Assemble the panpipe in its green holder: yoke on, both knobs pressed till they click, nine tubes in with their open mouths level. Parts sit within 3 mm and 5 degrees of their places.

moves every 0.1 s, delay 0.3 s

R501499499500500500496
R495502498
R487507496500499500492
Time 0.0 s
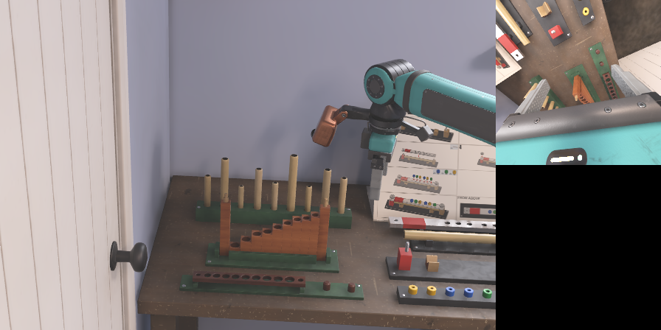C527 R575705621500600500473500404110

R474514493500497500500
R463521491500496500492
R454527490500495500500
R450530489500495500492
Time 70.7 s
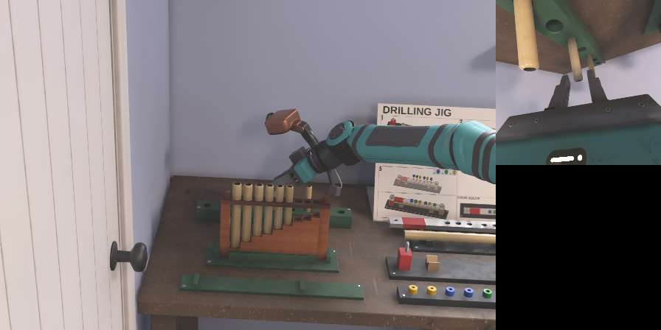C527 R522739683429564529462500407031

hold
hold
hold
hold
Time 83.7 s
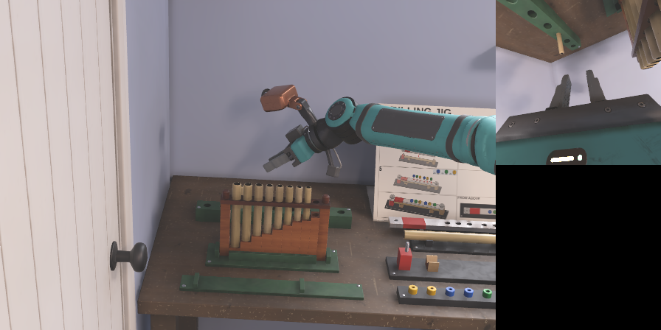C527 R517718668428563528463500407028

R476538523
R482531514
R487524507
R494513502
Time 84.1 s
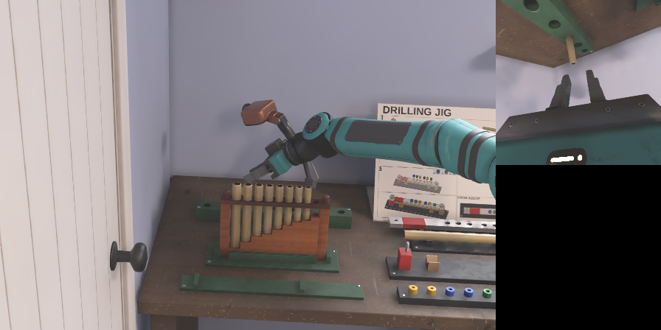C527 R506734681428563529463500407028

R498504500
hold
hold
R501499499500501500472
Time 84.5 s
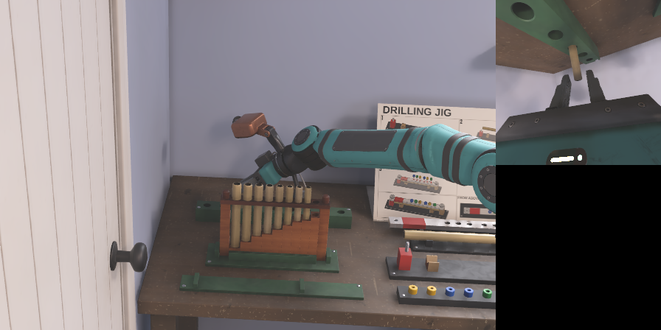C527 R501742684427562529463500407028

hold
hold
hold
hold
hold
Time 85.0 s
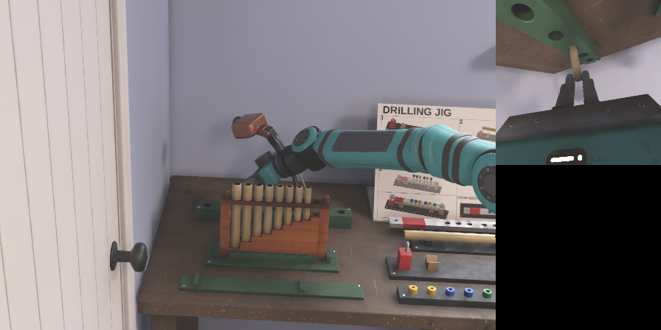C527 R501742684428562529462500407013

R501487499
R501475499
R502460497
R506453494
R518454484
R531459474
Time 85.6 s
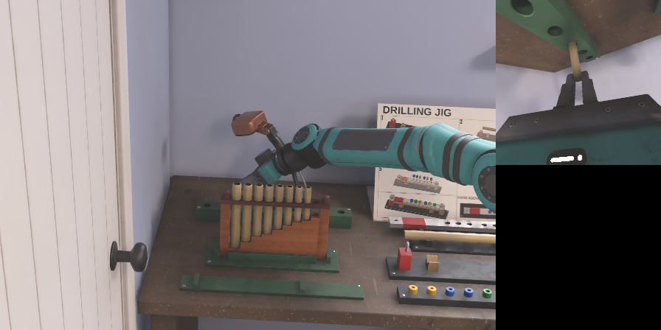C527 R501739684428563529462500407013

R541465465
R544468461
R545471461
R545471461
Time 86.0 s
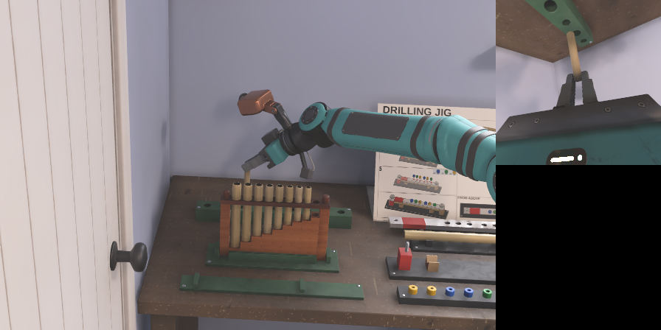C527 R507724680428562530462500407013

R545471461
R545471461
R545471461
R543472460
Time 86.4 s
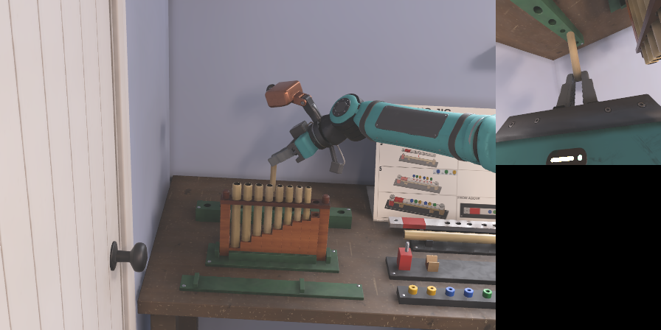C527 R522714666427562530462500407013

R534477456
R523485454
R511495461
R504503473
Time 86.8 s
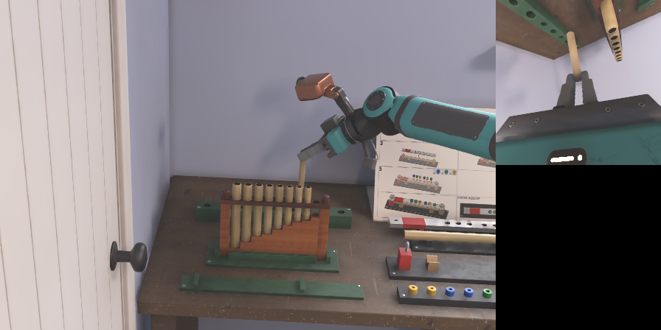C527 R538704653427562530462500407013

R501506486
hold
hold
hold
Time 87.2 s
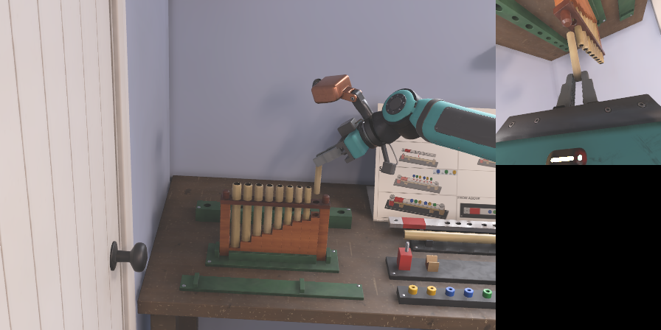C527 R544701639428562530462500407013

R501505499
R501512499
R501520499
R501523499
